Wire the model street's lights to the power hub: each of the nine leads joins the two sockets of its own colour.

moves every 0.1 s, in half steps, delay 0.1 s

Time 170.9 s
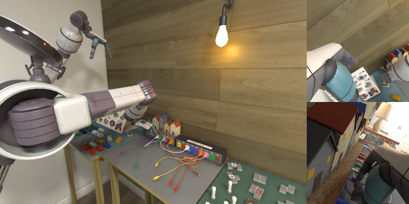C513 R493635529533594498574473439000t526545633i527569636m509556579e485534456 L408480527501600501432501427119t521514652i530370654m506370654e313502545

R504500507
R507500507t501509495i501492496e503516500
R508500509t502510495i502491495
R510502510t502512494i502489494
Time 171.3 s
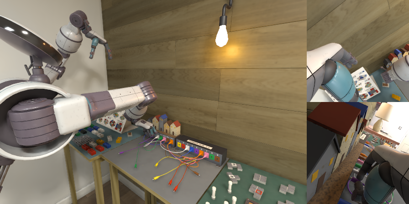C513 R494635530534594498574472439000t525545633i527570636m509556579e485536456 L408480527501600501432501427119t521514652i530370654m506370654e313502545

R508500512t502513494i502488494e500508500
R510500510t503514493i503487493e504514496
R510502510t503515492i503486492
R510502510
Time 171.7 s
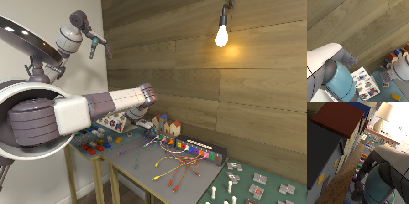C513 R495634531534594498574473439000t525546633i528570636m509556579e486538455 L408480527501600501432501427119t521514652i530370654m506370654e313502545

R510502510
hold
hold
hold
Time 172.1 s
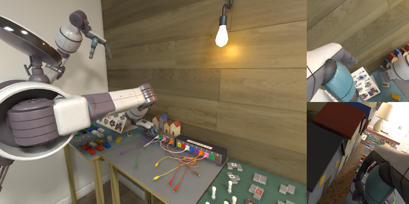C513 R495634532534594499574473439000t524546633i528570636m509556579e485538455 L408480526501600501432501427119t521514652i530370654m506370654e313502545

R504502504t503511495i501489494
R500500500t501504498i500496498
Rt500499500i500501500
R500500500
R496502496501500499500t500499500
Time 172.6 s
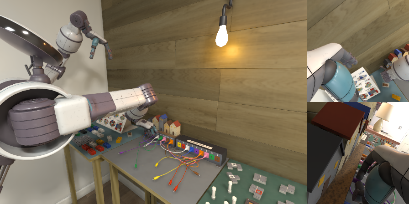C513 R495634532534594499574473439000t524545633i528571636m509556579e486538455 L408480527501600501432501427119t521514652i530370654m506370654e313502545

R493502490t500499500i500501500
R491502487503498497500t500496500i500503500
R491500487503498497500t500494500i500505500
Rt500496500m500499503
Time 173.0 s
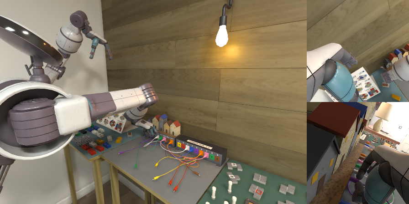C513 R494634530535594500574473439000t524543633i528573636m509556579e487537455 L408480527501600501432501427119t521514652i530370654m506370654e313502545

Rt500499500i499502499m500499507
R500500500t500501500m500498509
Rm500499509
R499500499t500499500i499501500m499500507
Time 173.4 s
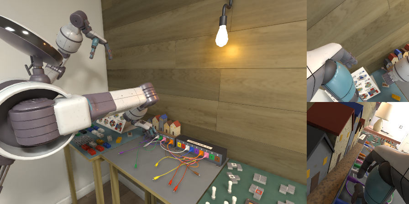C513 R493634529535594501574473439005t524540633i527576636m509554585e487537454 L408480527501600501432501427119t521514652i530370654m506370654e313502545

R496496496t500498500i499502500
R490490490
R482484484
R474482475500506500500
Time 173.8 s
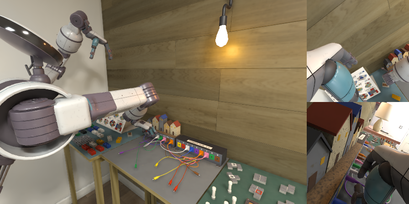C513 R492634528535593501574473439007t524539633i526578636m508554592e488536454 L408480527501600501432501427119t521514652i530370654m506370654e313502545

R463486469501528501500
R457490466504556502500m500500501e480506516
R459496470506576503500e472518523
R463496477506584503500e474518519
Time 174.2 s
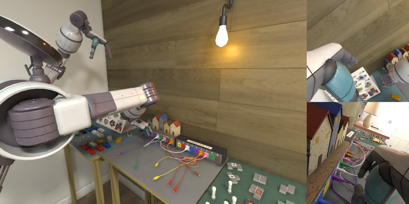C513 R485631522535594497562474426007t524538633i526578636m508554592e487536454 L408480527501600501432501427119t521514652i530370654m506370654e313502545

R465502478506586503500e478520518
R468500478507586502500e491514505
R467502476507588502500e507524493
R470500476507588502500e525528480
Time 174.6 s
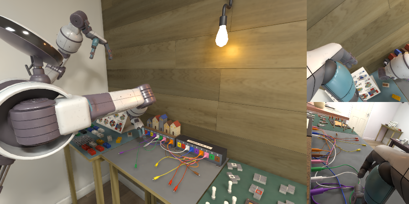C513 R476630516526595482502481402007t524538633i526578636m508554593e484540456 L408480527501600501432501427119t521514652i530370654m506370654e312501545

R470502476506588500500
R470502476507588499500
R471502475506588497500
R471500475506588497500
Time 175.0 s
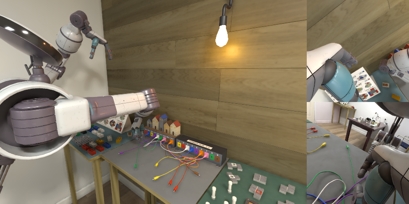C513 R470631511516595475451485414007t524538633i526578636m508554593e490544451 L408480527501600501432501427119t521514652i530370654m506370654e312502545

R470502473504588499500e575502422
R471500472504588499500
R471500472503588497500
R471500472503588497500
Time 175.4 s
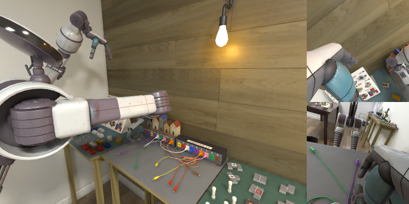C513 R463631505502596472407491464007t524538633i526578636m508554593e509543432 L408480527501600500432501427119t521514652i530370654m506370654e313502545

R470504471502588496500
R470504471502588496500
R470504471500588497500e553468393
R473504471500588497500
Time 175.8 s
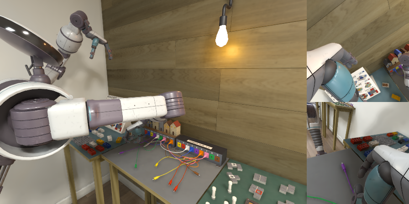C513 R457631500492596474401496516007t524538633i526578636m508554593e518541416 L408480527501600500432501427119t521514652i530370654m506370654e313502545

R474508472500584497500
R473508474499578499500
R475508476499562499500
R481506482500544500500
